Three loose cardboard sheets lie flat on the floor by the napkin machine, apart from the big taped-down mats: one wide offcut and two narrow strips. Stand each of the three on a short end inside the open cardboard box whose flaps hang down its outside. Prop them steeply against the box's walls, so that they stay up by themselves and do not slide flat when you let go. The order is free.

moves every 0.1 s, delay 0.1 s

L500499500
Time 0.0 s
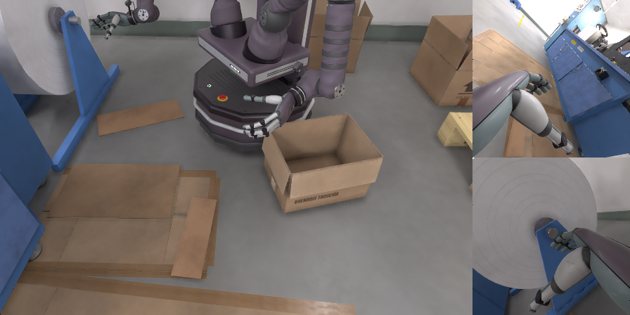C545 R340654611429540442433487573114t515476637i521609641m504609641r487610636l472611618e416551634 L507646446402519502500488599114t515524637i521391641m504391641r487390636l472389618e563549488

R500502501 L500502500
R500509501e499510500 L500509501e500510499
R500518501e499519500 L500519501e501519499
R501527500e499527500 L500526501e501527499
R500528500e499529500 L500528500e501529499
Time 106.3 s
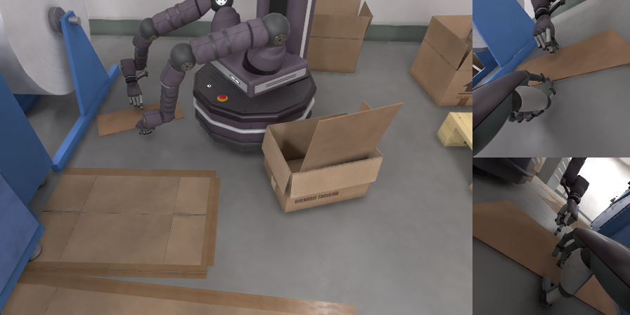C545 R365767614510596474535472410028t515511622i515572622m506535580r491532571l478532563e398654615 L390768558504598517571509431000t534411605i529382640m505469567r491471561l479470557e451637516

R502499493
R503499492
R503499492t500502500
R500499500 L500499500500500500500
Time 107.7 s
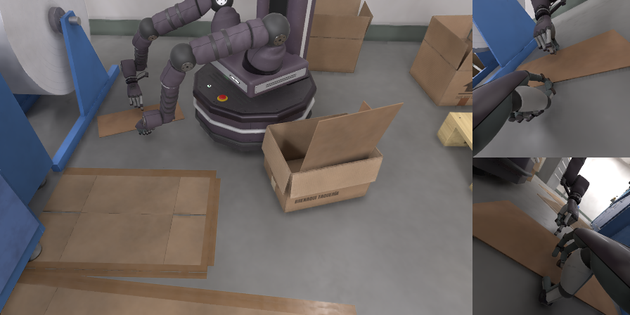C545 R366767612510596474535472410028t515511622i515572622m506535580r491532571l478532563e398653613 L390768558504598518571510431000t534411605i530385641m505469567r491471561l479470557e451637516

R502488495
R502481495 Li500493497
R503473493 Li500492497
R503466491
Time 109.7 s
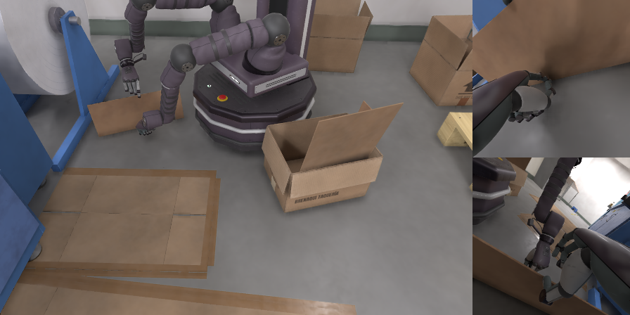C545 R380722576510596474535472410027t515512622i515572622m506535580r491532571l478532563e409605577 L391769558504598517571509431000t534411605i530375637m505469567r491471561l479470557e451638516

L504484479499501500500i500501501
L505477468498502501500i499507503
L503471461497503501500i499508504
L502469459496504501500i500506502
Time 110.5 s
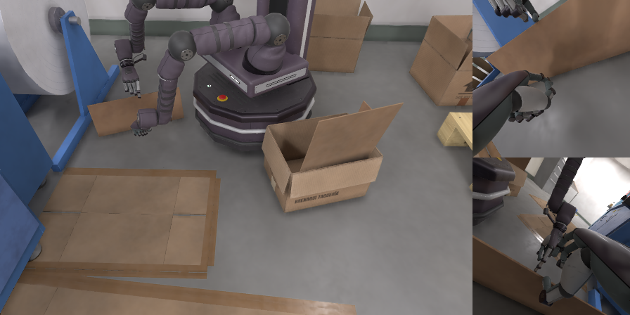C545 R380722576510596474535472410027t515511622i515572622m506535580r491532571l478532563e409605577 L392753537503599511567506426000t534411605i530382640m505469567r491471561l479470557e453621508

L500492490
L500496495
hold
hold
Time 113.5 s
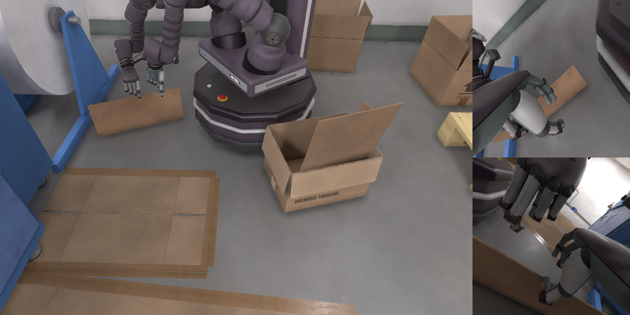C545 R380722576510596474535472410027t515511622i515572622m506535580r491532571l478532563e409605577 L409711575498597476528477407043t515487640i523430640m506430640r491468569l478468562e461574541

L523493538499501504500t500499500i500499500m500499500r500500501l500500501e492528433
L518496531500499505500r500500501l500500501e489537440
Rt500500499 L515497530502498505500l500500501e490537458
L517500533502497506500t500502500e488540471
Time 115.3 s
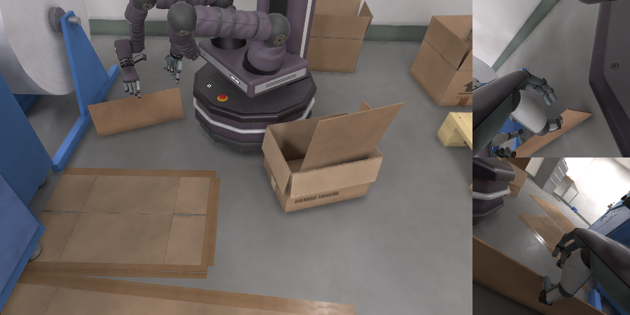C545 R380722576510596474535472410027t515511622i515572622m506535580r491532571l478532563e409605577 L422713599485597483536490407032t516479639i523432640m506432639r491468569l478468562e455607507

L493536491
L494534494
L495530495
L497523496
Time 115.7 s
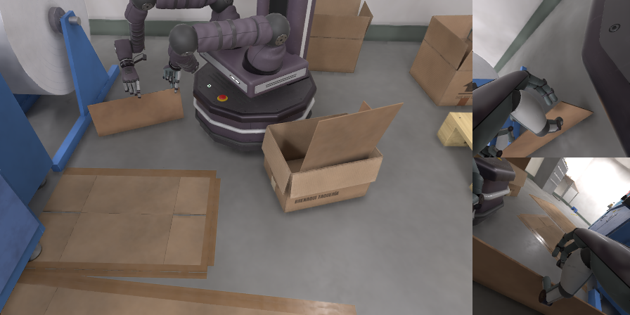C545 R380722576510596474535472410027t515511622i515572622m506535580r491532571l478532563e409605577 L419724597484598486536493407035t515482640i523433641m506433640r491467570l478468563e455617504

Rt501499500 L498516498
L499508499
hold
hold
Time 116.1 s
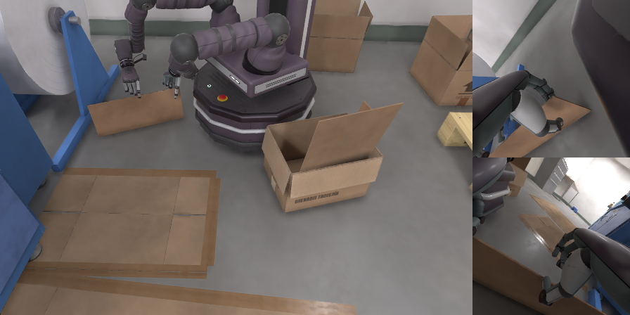C545 R380722576510596474535472410027t515511622i515572622m506535580r491532571l478532563e409605577 L418730596484598486536493407036t515483640i523432641m506432640r491467570l478468563e455624504

hold
Lt500495500i500505500m500504500
hold
Lt500495500i500505500m500504500
Lt500496500i500505500m500504500
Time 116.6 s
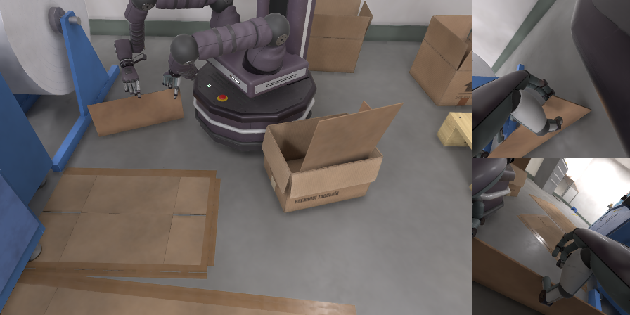C545 R380722576510596474535472410027t515511622i515572622m506535580r491532571l478532563e409605577 L418731596483598486536493407028t515479640i523436641m506436640r491467570l478468563e455624504

Lt500496500i500505500m500504500
Lt500496500i500505500m500504500
Lt500496500i500505500m500504500
Lt500496500i500505500m500504500
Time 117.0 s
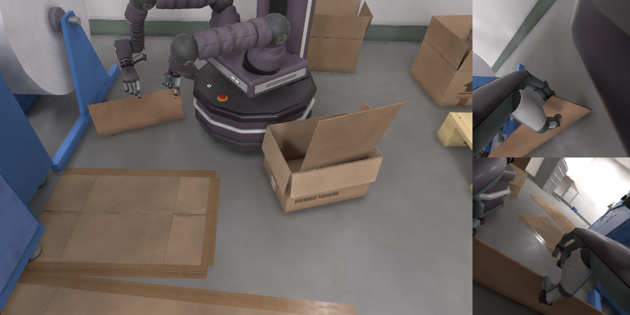C545 R380722576510596474535472410027t515511622i515572622m506535580r491532571l478532563e409605577 L418730596483598486536493407017t515474640i523443641m506441640r491467570l478468563e455624504

Rt500499501 Lt500496500i500506500m500504500
Lt500496500i500501500m500504501
Lt500495500i500500499m500504500
Rt500498500 Lt500495500m500505500
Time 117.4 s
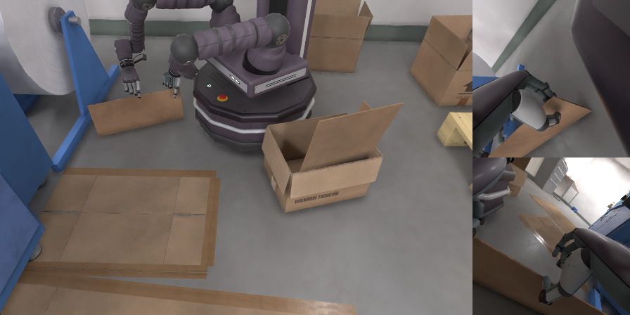C545 R380722576510596474535472410027t515512622i515572622m506535580r491532571l478532563e409605577 L418730596483598486536493407007t515469640i524447641m506446641r491467570l478468563e455624504

Lt500495500m500501500
Lt500495500
Lt501493497i499504498m500505497r500500499l500500499
Lt502482492i498510496m499512494r500500496l500500497
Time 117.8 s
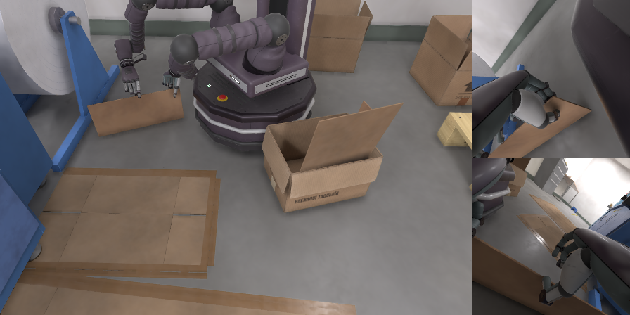C545 R380722576510596474535472410027t515512622i515572622m506535580r491532571l478532563e409605577 L418730596483598486536493407002t515463640i524446640m506447641r491467570l478468563e455624504

Rt500498500 Lt503472486i497516493m499517490
Lt503472487r500500496l500500497
Lt503472487m498516491r500499496l500499497
Rt500498500 Ll500499497
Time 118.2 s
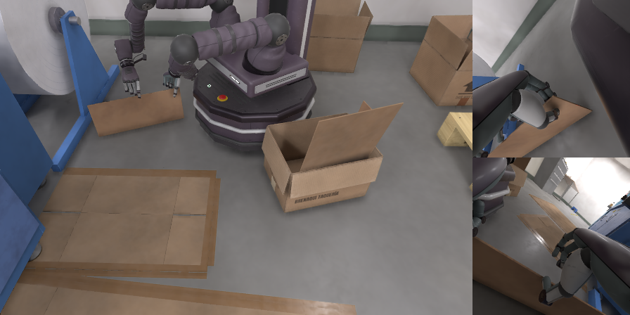C545 R380722576510596474535472410027t515511622i515572622m506535580r491532571l478532563e409605577 L418731596483598486536493407000t515462639i524449640m507449640r491467565l478468558e455624504

Lr500499497l500499497
Lr500499497l500499497
hold
L499498500r500499497l500499497
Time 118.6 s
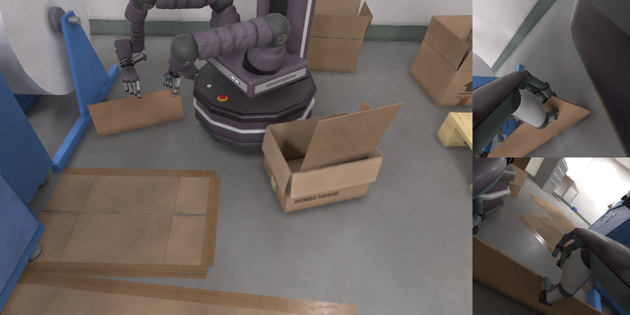C545 R380722576510596474535472410028t515511622i515572622m506535580r491532571l478532563e409605577 L418731596484598486536493407000t515462639i524449639m504449640r491466561l478466555e455624504

hold
Lr500499498l499499498
hold
Rt501499500
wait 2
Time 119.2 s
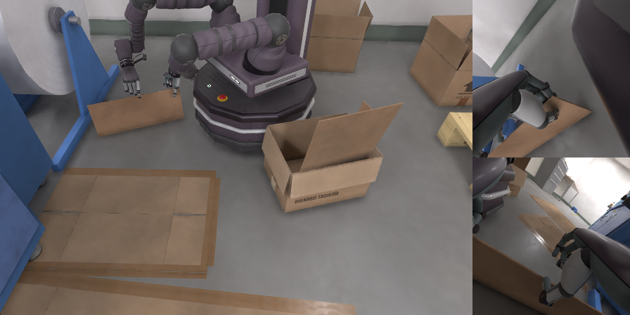C545 R380722576510596474535472410028t515511622i515572622m506535580r491532571l478532563e409605577 L418731596484598486535493407000t515462639i524449639m504449640r491464558l477465552e455624504

R499496504 L500498500
R497490510
R491479520499500500500t501500500
R486470529498501500500t500501500 L501498500
R481468533497501500500e491489521 L500494498501499500500e500494498
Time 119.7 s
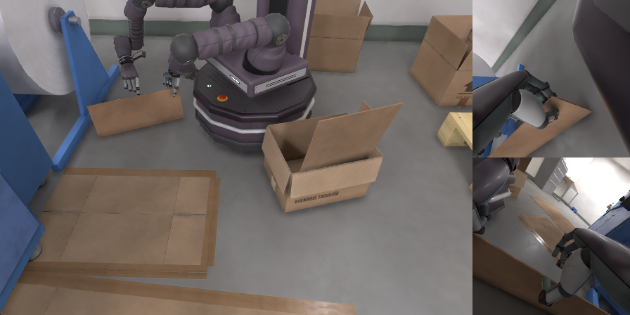C545 R377716581510596473535472411028t515511622i515572622m506535580r491532571l478532563e407602580 L418730596483598486536493407000t515462639i524449639m503449640r491464558l477465552e455624504

R480472531496502500500 L500488494502498499500
R482480524 L499476487505496496500t503472487i496515493r500499499l500499500
R487486516497501501500 L499464481507494494500
R493493508 L498451475510492492500
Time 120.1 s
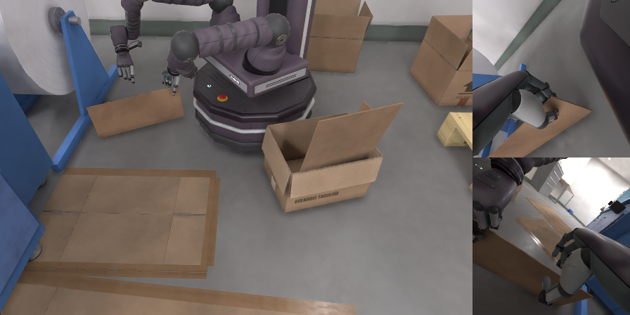C545 R371709589509595470533468411027t515511622i515572622m506535580r491532571l478532563e404600587 L418724593487599490539496408000t514462639i523449639m503449640r491463557l477464552e457617500

L499443471511491490500
R500498501500500500500 L499439469512490489500
L499437468512490489500
L499439467512489489500
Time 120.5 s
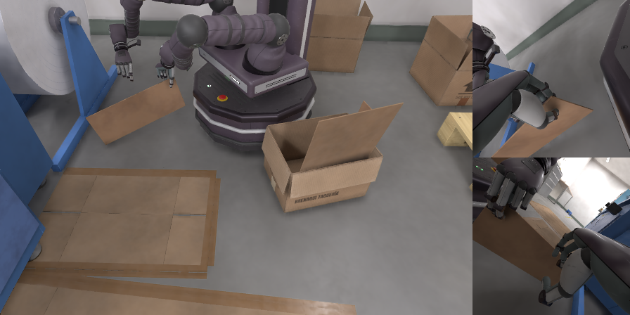C545 R371708590509595469533467411027t515511622i515572622m506535580r491532571l478532563e404600588 L418705584499600503548503413000t514462639i522449639m503449640r491463557l477464552e467598492

R500499500 L499439466513489489500e536419513
L501440464513489489500e537421522
L503441462514490488500e538429525
L507443459515490488500e539443520
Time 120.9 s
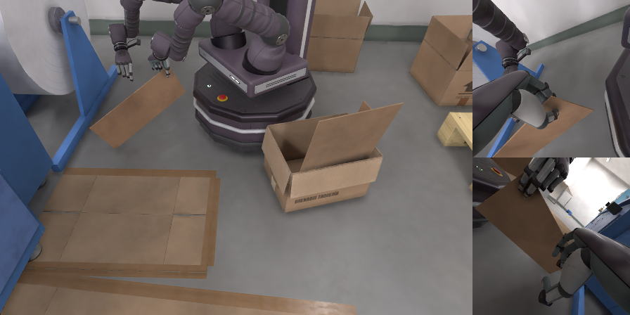C545 R370708590509595469533467411027t515511622i515572622m506535580r491532571l478532563e404600588 L419687574509598516558508419000t514462639i522449639m503449640r491463557l477464552e476578494

L509445457515490487500e538457512
L511446457516490487500e537468505
L511447456516490487500
L511450454516490487500
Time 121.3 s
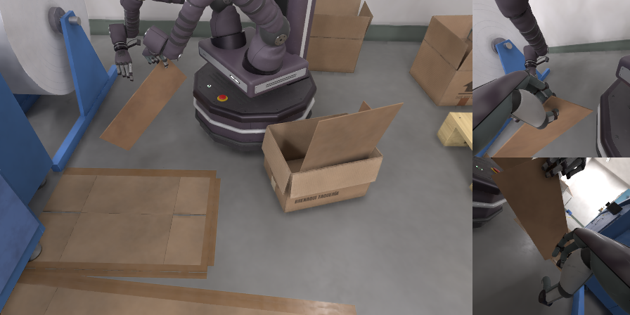C545 R370708590509595469533468411027t515511622i515572622m506535580r491532571l478532563e404600588 L422669561520592535569513429000t514462639i522449640m503449640r491463557l477464552e490561499

L510453452516490487500
L509457450517491486500
L508461448517491486500t502472487m502516491
L508464447518492485500
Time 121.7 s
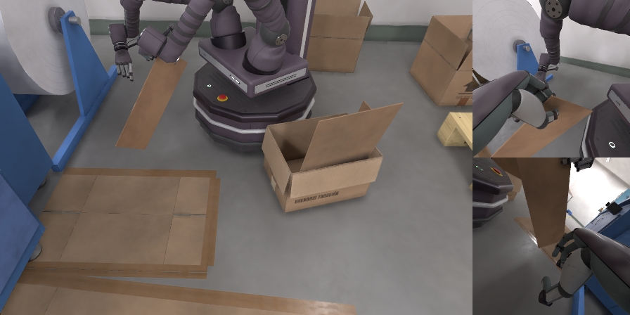C545 R370708590509595469533468411027t515511622i515572622m506535580r491532571l478532563e404600588 L425652546527579554579514440000t514462639i522449640m504449640r491463557l477464552e500556498

L508466446518492486500m500515492
L507467446518492486500m498514493
L508468445518493486500
L508470445517493485500
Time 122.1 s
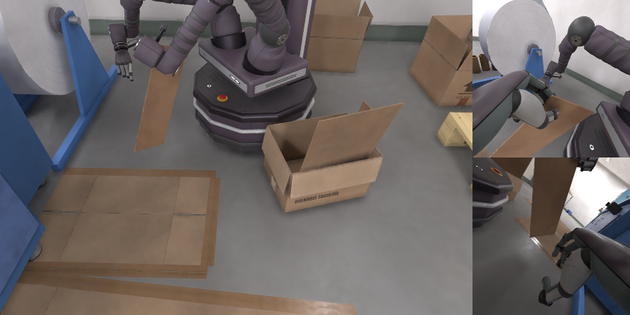C545 R370708590509595469533468411027t515511622i515572622m506535580r491532571l478532563e404600588 L428640529533562572586512451000t515462639i523449640m507449640r491463557l477464552e503557494

L509471445518494485500
L511472444517493485500e503516481
L516472444517492486500
L525472445515489489500
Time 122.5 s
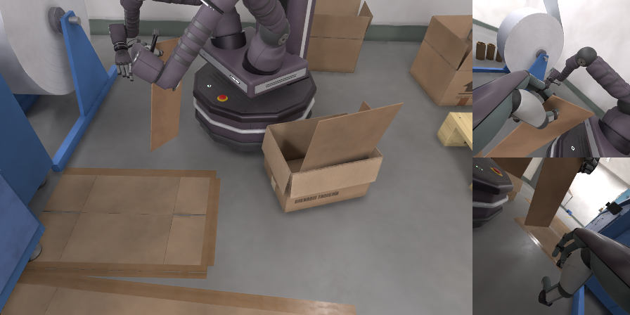C545 R370708590509595469533468411027t515511622i515572622m506535580r491532571l478532563e404600588 L431629511535540585591506460000t514462639i523449640m508449641r491463557l477464552e504561488

L534473449513486492500
L545473455509483496500
L553475461506481500500
L559476466503480502500
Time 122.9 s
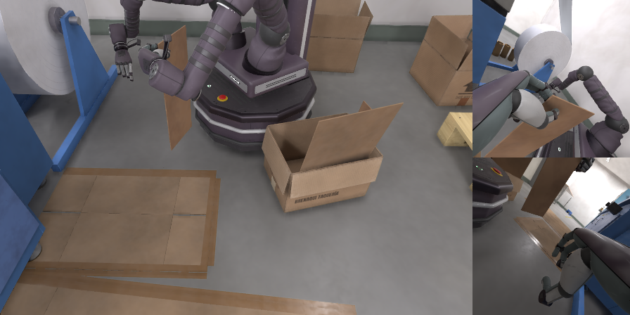C545 R370708590509595469533468411027t515511622i515572622m506535580r491532571l478532563e404600588 L442620495523525594597502476000t515462639i523449640m508449641r491463557l477464552e512561485

L562478470500479504500m497515492
L563478472499479505500
L564479473499479505500
L564479474499479505500m500516491
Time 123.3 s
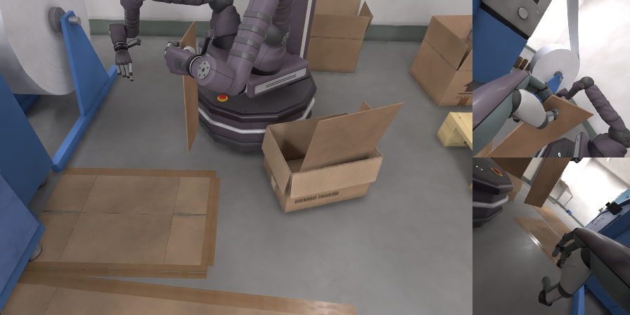C545 R370708590509595469533468411027t515511622i515572622m506535580r491532571l478532563e404600588 L461612484498525597600507501000t514462638i522449640m505449641r491463557l477464552e530553491

L564479474499478505500
L565479475499478505500
L565480476499478505500
L565480480499478505500
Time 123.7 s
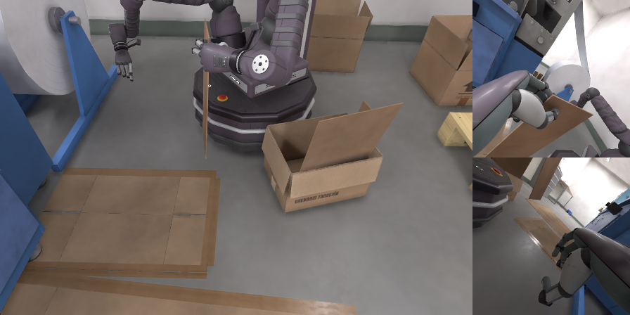C545 R370708590509595469533468411027t515511622i515572622m506535580r491532571l478532563e404600588 L483605474469525592595513529000t514462638i522449640m504449640r491463557l477464552e547546503

L565481484500477504500
L564483489500477504500
L563485494501477503500
L562486500501477502500
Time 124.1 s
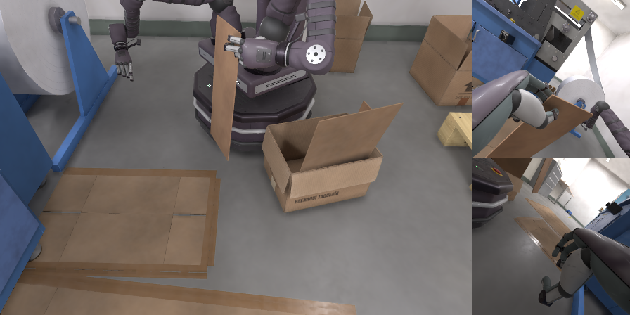C545 R371708590509595469533468411027t515511622i515572622m506535580r491532571l478532563e404600588 L503599469444523580583517553000t514462638i522449640m504449640r491463557l477464552e554543514

L561487505502477502500
L559489511502477501500
L558491515502477501500
L556492520503477500500
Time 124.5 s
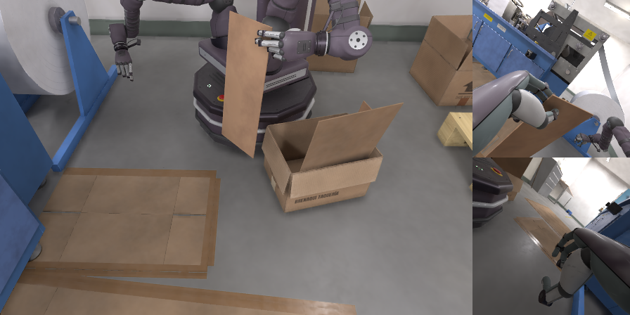C545 R370708590509595469533468411027t515511622i515572622m506535580r491532571l478532563e404600588 L522595470424521562565517574000t514462638i522449640m504449640r491463557l477464552e559540528

L555493524503477500500
L554494529504477500500
L553496532504477499500e491495538
L552497535504477499500
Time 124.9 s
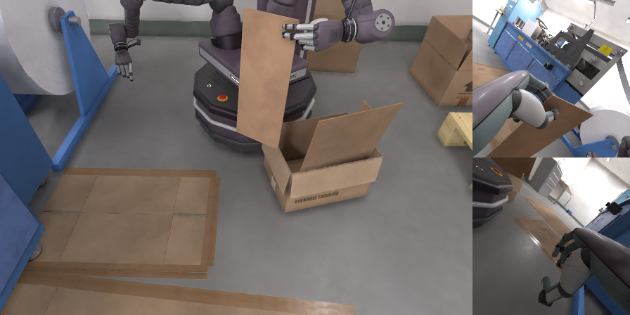C545 R370708590509595469533468411027t515511622i515572622m506535580r491532571l478532563e404600588 L540593478410519539542513590000t514462638i522449640m504449640r491463557l477464552e558539542

L550498537505477499500
L550498539505478499500
L549497540505478499500e490501535
L549497540505478498500e494504542
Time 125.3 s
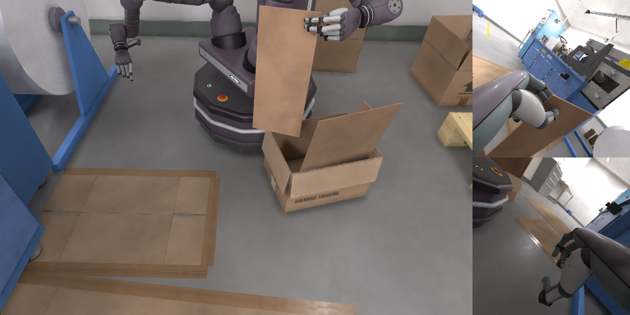C545 R370708590509595469533468411027t515511622i515572622m506535580r491532571l478532563e404600588 L554593487403518518520509598000t514462638i522449640m504449640r491463557l477464552e555538550

L548497539505478498500e496506544
L546498537505479498500e493505532
L542499535505480499500e491503519
L536499530504483499500
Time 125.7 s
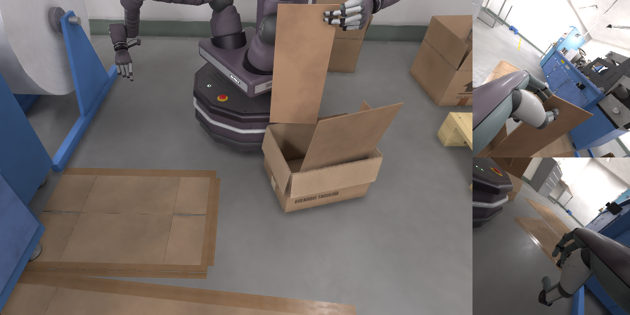C545 R370708590509595469533468411027t515511622i515572622m506535580r491532571l478532563e404600588 L570592499402520494494503600000t514462638i522449640m504449640r491463557l477464552e552539563

L529499524503486499500
L521498517502490499500
L514499511502494500500
L507499506501497500500
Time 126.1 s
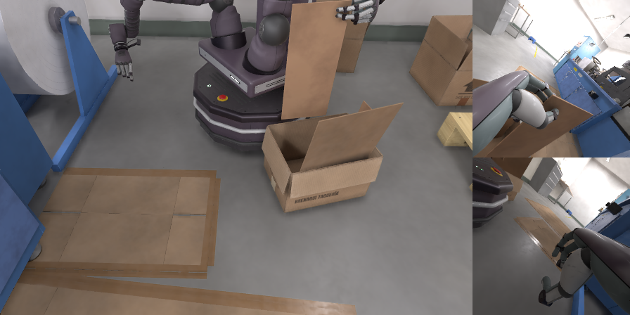C545 R371708590509595469533468411027t515511622i515572622m506535580r491532571l478532563e404600588 L580592506405521478477499597000t514462638i522449640m504449640r491463557l477464552e549539565

hold
hold
Lt503473488i497516492m501517491
hold
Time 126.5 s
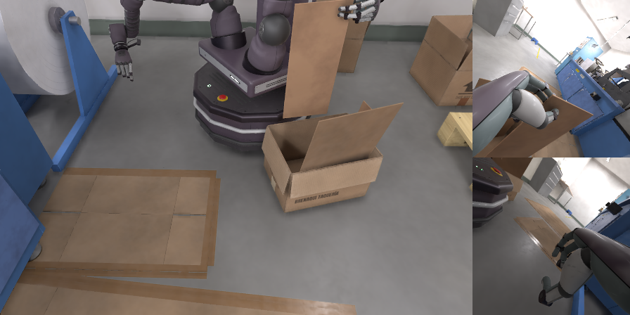C545 R370708590509595469533468411027t515511622i515572622m506535580r491532571l478532563e404600588 L580592507405521477476499597000t514462638i522449640m505449640r491463557l477464552e549539565

hold
Lm497514492
hold
R500500500 L501501499
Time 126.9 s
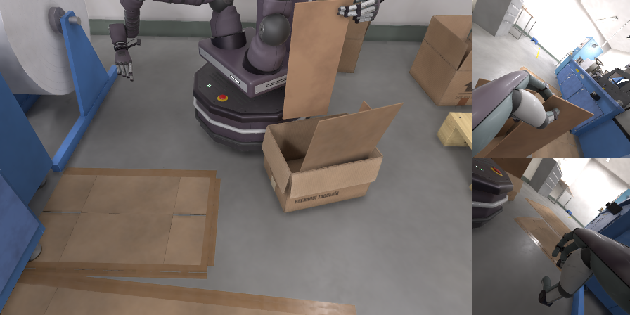C545 R371708590509595469533468411027t515511622i515572622m506535580r491532571l478532563e404600588 L580592507405522477476499597000t514462639i522449640m508449640r491463557l477464552e549539565

Lm498515491
hold
hold
L501503500500498501500
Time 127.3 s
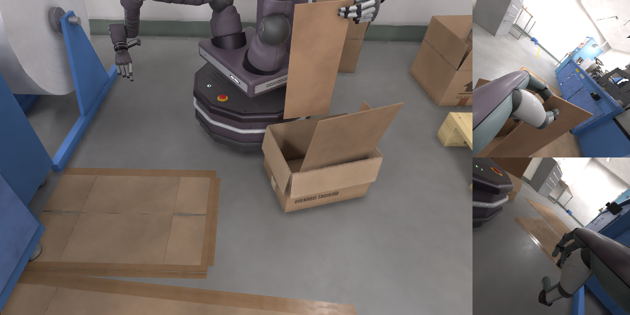C545 R370708590509595469533468411027t515511622i515572622m506535580r491532571l478532563e404600588 L580592506405522477476499597000t514462639i522449640m507449640r491463557l477464552e550539565

L501508501499496501500
L501518501498493502500e502498493
L500528502497491502500e507499491
L500539501498493502500e517501490
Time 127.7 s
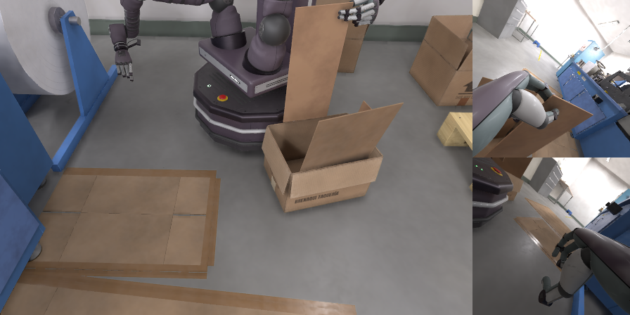C545 R370708590509595469533468411027t515511622i515572622m506535580r491532571l478532563e404600588 L581597506406519471470500595000t514462639i522449640m507449640r491463557l477464552e551539564

L500546501e526505495
L500550501e534509501
L500552501e538513509
L500553502e540516512
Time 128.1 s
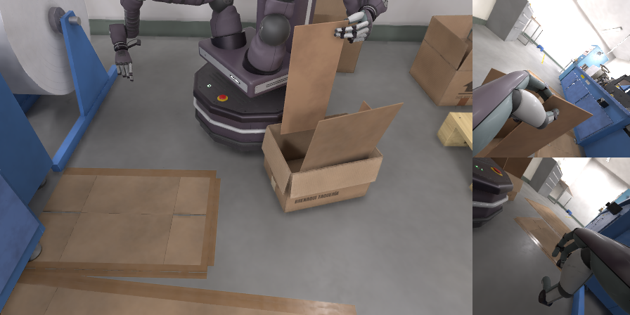C545 R370708590509595469533468411027t515511622i515572622m506535580r491532571l478532563e404600588 L581613507407518467467501594000t514462639i522449640m507449640r491463557l477464552e561542564

L500553503e540519512
L499553503e540522512
L499552504e539526517
L499552504
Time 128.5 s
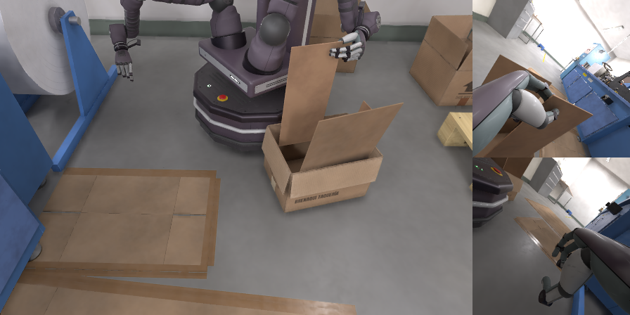C545 R370708590509595469533468411027t515511622i515572622m506535580r491532571l478532563e404600588 L580630508407517467467501594000t514462639i522449640m507449640r491463557l477464552e575549569

L499552504
L499552503
L499551503
L500546503
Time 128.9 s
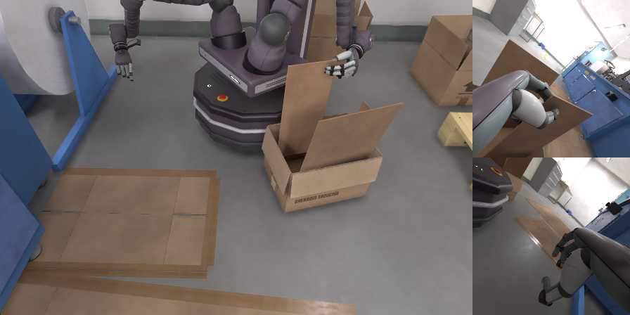C545 R370708590509595469533468411027t515511622i515572622m506535580r491532571l478532563e404600588 L580646509407517467467501594000t514462639i522449640m507449640r491463557l477464552e585558575

L500538503
L500527502
L500517501
L500509500
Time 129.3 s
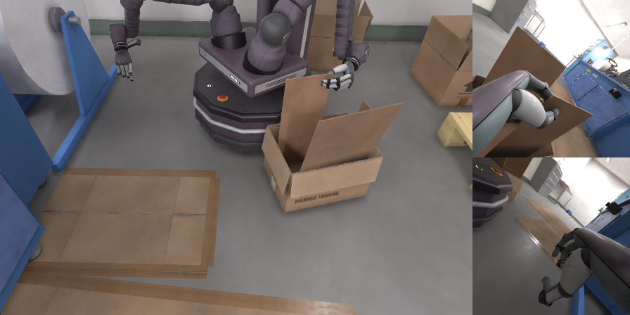C545 R370708590509595469533468411027t515511622i515572622m506535580r491532571l478532563e404600588 L580658510407518467467501594000t514462639i522449640m507449640r491463557l477464552e593569581

hold
hold
hold
L500500500
L500501500
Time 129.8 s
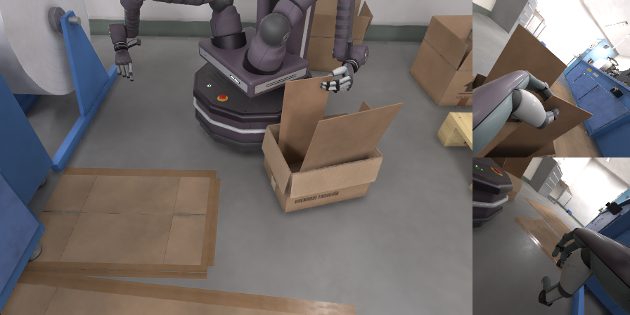C545 R370708590509595469533468411027t515511622i515572622m506535580r491532571l478532563e404600588 L580660510407518467467501594000t514462639i522449640m507449640r491463557l477464552e595571581

L500502500
L500504500
L500504500
L500504500
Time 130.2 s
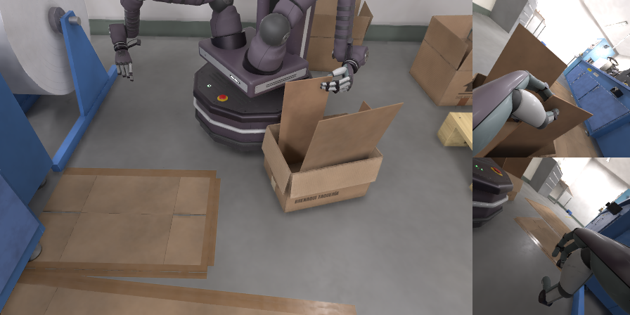C545 R370708590509595469533468411027t515511622i515572622m506535580r491532571l478532563e404600588 L580661510407518467467501594000t514462639i522449640m507449640r491463557l477464552e595572581

L500504500
L500504500
L500505500
L500504500t504473488i498515492m498516491
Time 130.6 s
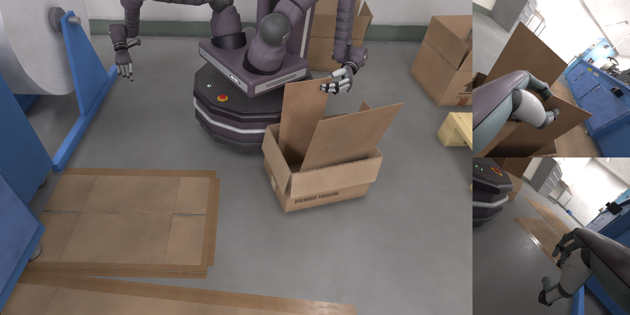C545 R370708590509595469533468411027t515511622i515572622m506535580r491532571l478532563e404600588 L580662510407518467467501594000t514462639i522449640m507449640r491463557l477464552e596573582

L500504500
L500500500
L500499500
hold
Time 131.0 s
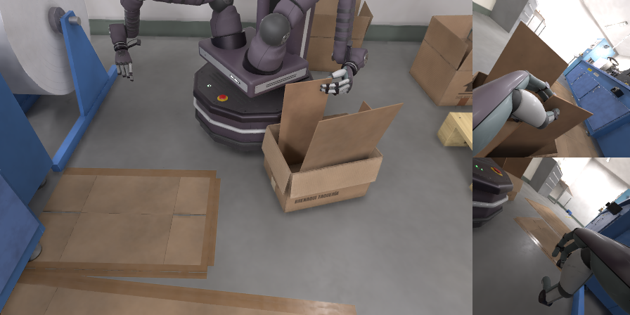C545 R370708590509595469533468411027t515511622i515572622m506535580r491532571l478532563e404600588 L580663510407518467467501594000t515462639i523449640m506449640r491463557l477464552e597574582

hold
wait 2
L500500501t502479492i497511495m499512494
Lt501493498i499504499m500504498
L499501503499499500500t500501500i500499500m500499500
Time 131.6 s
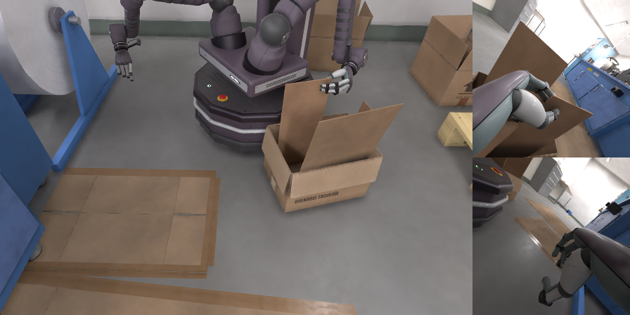C545 R370708590509595469533468411027t515511622i515572622m506535580r491532571l478532563e404600588 L580662510407518467467501594000t515463639i523449640m506449640r491463557l477464552e596573582

L499501505t500503500i501497500m500497500
L498501509498500500500t500504500i500495500m500495500
L497500512498500499500t500519500i501485500m500484500r500502505l501502504e499499500
L497500515497500499500i500486500m500486500r500504508l501504507e498499501
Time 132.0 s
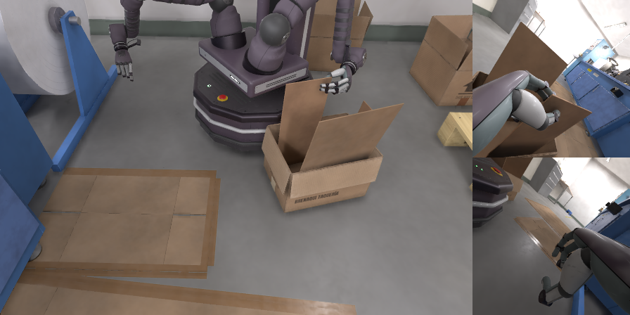C545 R370708590509595469533468411027t515511622i515572622m506535580r491532571l478532563e404600588 L579663512407518467466502594016t515471639i524441640m506441641r491464558l477465553e596574583

L496500516497500499500i500492500m500492500r500503509l501503507
L496501516497500499500t500504500r500501507l500501506
L496501515497500500500r500501504l500500504e499501502
L497501513497500500500r500501502
